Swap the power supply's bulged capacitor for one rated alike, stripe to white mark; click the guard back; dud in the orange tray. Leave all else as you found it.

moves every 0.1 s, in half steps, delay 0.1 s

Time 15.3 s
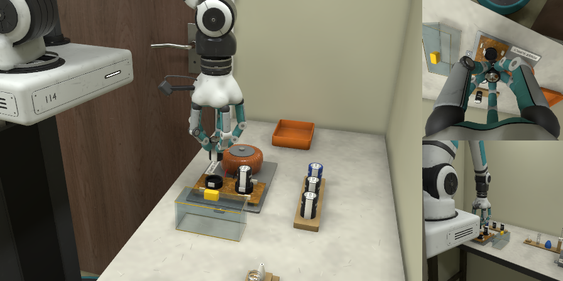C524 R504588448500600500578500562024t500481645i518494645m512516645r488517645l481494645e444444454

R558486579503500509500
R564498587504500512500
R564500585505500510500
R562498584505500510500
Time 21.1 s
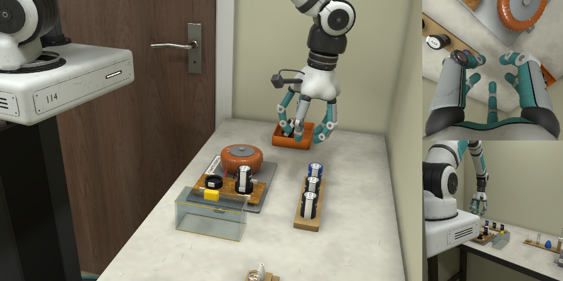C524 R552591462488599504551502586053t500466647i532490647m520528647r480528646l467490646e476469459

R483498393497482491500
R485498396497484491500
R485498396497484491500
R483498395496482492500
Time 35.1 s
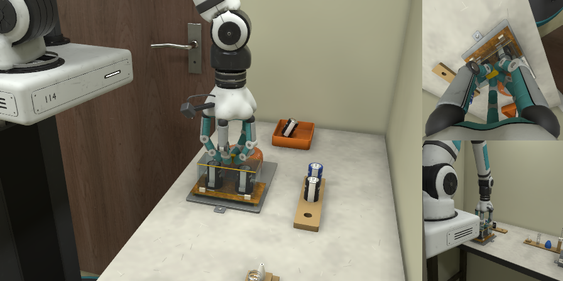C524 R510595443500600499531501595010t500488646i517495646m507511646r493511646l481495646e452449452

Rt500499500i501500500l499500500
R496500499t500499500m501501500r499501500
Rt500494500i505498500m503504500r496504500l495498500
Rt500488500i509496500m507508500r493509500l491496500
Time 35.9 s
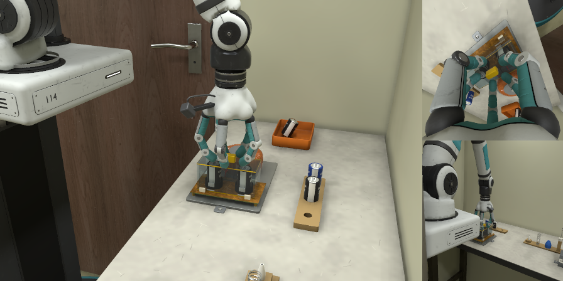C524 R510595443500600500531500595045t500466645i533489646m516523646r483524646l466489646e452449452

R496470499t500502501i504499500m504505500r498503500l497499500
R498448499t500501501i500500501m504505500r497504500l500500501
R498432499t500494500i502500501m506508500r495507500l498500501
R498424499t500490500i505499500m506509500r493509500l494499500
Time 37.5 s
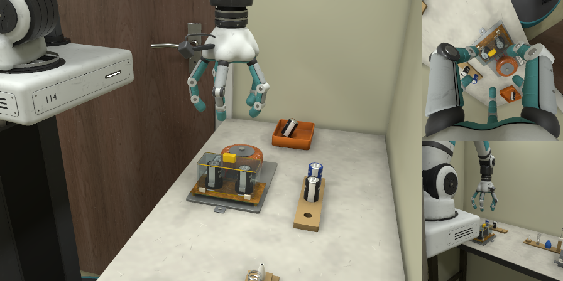C524 R509568443500600500531500595090t500447646i551483646m531542646r469543647l449484647e432440455

hold
hold
hold
hold
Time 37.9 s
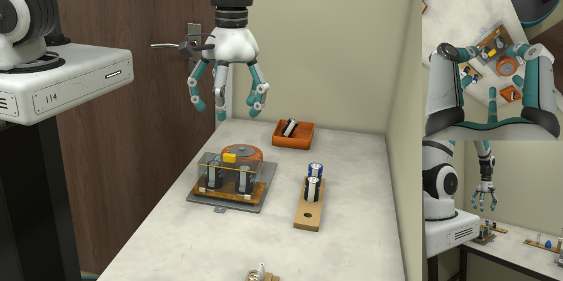C524 R509568443500600500531500595090t500447646i551483646m531542646r469543647l449484647e432440455

done
